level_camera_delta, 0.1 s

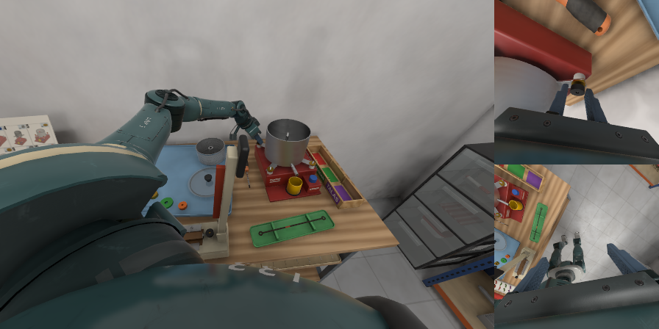R 365 35 58, 0 100 0, 77 0 -63, 110. L 56 456 672, 47 85 25, -46 -1 89, 32. Base. Head 39 43. Camera 1423, 0 68 73, 100 0 0

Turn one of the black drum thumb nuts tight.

R502501500500500500500 L519502511499501500499 B500500500 E500500
